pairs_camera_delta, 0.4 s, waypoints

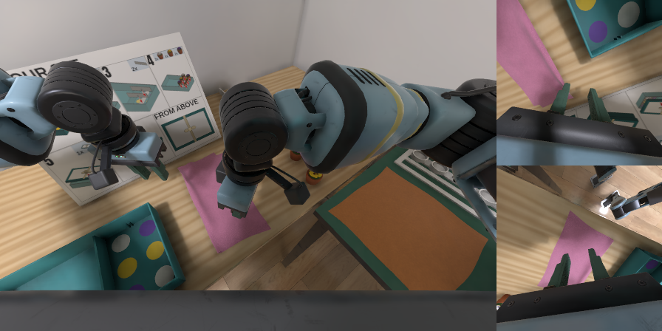R -14 78 373, -8 60 79, -33 73 -59, 35. L -218 20 419, 4 53 85, -100 -5 8, 35. Base. Head 0 53. Camera 434, 0 -60 -80

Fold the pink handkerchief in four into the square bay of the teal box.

R: position x=+15 y=-36 z=+30 rotation rx=+0.8 ry=-17.1 rz=-18.1 | L: position x=+38 y=+21 z=-5 rotation rx=+2.6 ry=+15.5 rz=+19.3 | base forward=+0 left=+0 turn_left=+0.0
